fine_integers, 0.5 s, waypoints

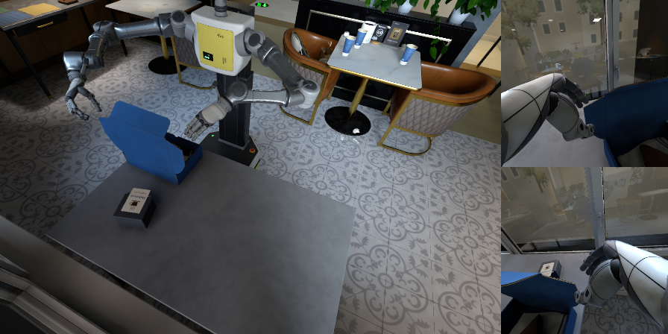R 778 -230 279, 6 71 -71, 100 -9 0, 45, tips 14 21 134, 25 81 135, 7 81 135, -11 82 132. L 698 226 304, 33 -50 -80, -94 -6 -35, 45, tips 14 -20 134, 24 -82 135, 6 -81 135, -11 -82 132. Base. Camera 1280 699 947, -61 -23 -76, -42 91 6
77769,-22997,27857,-18434,-16912,-7636,4460,1363,2056,13427,2455,8144,13545,653,8128,13535,-1104,8205,13166,69836,22582,30405,19974,-20631,9427,4512,1362,-2022,13373,2443,-8173,13495,619,-8135,13497,-1129,-8212,13158,0,0,0

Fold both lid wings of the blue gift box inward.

77745,-22904,27775,-18417,-16910,-7621,4462,1364,2088,13428,2452,8071,13550,651,8108,13531,-1102,8135,13162,77767,24653,27849,18453,-16915,7651,4505,1376,-2024,13375,2440,-8161,13493,620,-8205,13515,-1146,-8276,13083,6,10,-1
